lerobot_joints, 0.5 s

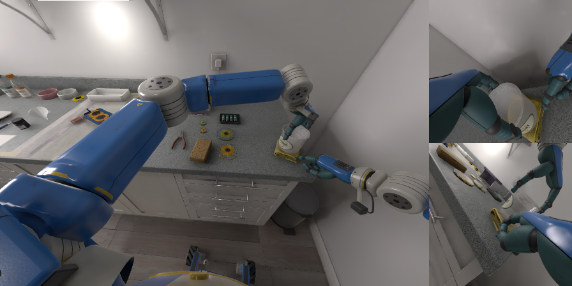R joints 13 95 -34 127 68 -13 15, 494 -266 6, 28 21 -94, 76 55 35, 0, tips 33 78 95, 29 110 121, 6 40 64. L joints 93 19 -70 75 76 -60 28, 585 -195 113, 0 0 -100, -65 76 0, 82, tips 16 0 125, 21 -97 125, 3 -97 125. Torso joints 568. Base. Head 12 45. Camera 133 14 461, 69 15 -71, 21 -98 0
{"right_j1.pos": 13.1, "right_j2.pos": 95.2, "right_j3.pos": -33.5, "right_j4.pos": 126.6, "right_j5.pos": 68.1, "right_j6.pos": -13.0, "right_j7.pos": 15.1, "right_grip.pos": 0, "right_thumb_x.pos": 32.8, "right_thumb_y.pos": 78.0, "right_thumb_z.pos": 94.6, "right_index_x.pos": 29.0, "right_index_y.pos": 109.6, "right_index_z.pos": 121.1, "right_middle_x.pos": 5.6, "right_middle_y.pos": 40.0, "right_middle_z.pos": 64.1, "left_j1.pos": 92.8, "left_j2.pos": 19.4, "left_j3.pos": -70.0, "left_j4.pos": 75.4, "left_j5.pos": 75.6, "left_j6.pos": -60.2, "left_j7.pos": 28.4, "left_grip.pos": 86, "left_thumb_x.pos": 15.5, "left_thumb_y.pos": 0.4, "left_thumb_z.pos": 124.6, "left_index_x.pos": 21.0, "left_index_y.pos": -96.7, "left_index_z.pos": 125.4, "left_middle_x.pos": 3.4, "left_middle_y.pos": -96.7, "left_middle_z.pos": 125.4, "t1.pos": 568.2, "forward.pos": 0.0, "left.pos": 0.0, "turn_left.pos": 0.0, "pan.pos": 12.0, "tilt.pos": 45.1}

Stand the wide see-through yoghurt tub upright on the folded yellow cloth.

{"right_j1.pos": 13.1, "right_j2.pos": 95.2, "right_j3.pos": -33.5, "right_j4.pos": 126.6, "right_j5.pos": 68.2, "right_j6.pos": -12.9, "right_j7.pos": 15.0, "right_grip.pos": 0, "right_thumb_x.pos": 32.9, "right_thumb_y.pos": 78.0, "right_thumb_z.pos": 94.5, "right_index_x.pos": 29.1, "right_index_y.pos": 109.4, "right_index_z.pos": 121.2, "right_middle_x.pos": 5.6, "right_middle_y.pos": 40.0, "right_middle_z.pos": 64.0, "left_j1.pos": 91.9, "left_j2.pos": 17.4, "left_j3.pos": -70.7, "left_j4.pos": 72.9, "left_j5.pos": 74.6, "left_j6.pos": -58.8, "left_j7.pos": 27.7, "left_grip.pos": 70, "left_thumb_x.pos": 16.1, "left_thumb_y.pos": -7.6, "left_thumb_z.pos": 125.5, "left_index_x.pos": 21.3, "left_index_y.pos": -91.4, "left_index_z.pos": 126.2, "left_middle_x.pos": 3.2, "left_middle_y.pos": -94.8, "left_middle_z.pos": 125.4, "t1.pos": 568.2, "forward.pos": 0.1, "left.pos": 0.0, "turn_left.pos": 0.0, "pan.pos": 12.0, "tilt.pos": 45.1}
